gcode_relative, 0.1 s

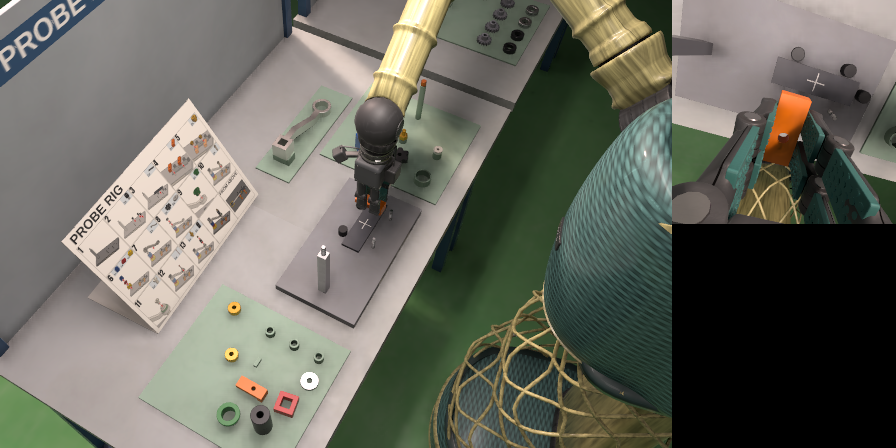R 561 -51 200, 0 1 -100, -19 -98 -1, 24. Base. Camera 401 727 1281, 16 -53 -83, -95 -31 1

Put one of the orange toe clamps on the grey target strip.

G91 G1 X-5.3 Y-17.7 Z-14.9 A0.0 B0.0 C0.0 S10.3
